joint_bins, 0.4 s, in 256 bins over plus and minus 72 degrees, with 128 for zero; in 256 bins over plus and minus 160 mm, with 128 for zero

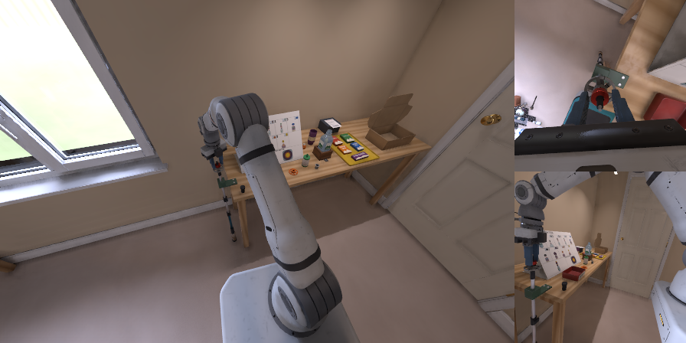R joints -17 42 82 0 56 166, 659 179 163, 1 0 -100, 51 -86 0, 36. Torso joints 466. Camera 3 131 749, 68 -16 -71, -23 -97 0

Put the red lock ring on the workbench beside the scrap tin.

128 128 128 128 128 128 0 128
